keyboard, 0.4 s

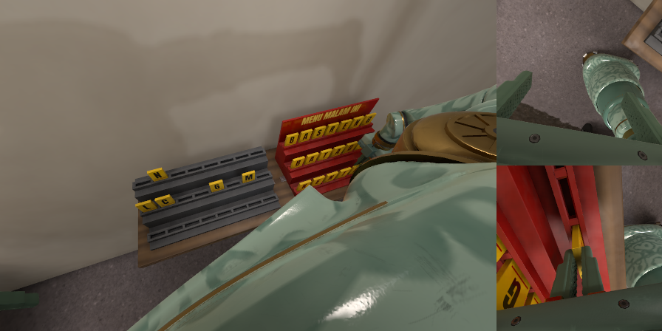R 435 585 397, -12 99 -5, 32 -1 -95, 8. L -428 393 -55, 0 100 0, 79 0 62, 110. Base. Head -38 56. Camera 1462, 0 83 56, 100 0 0

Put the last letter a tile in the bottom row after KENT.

R> z15
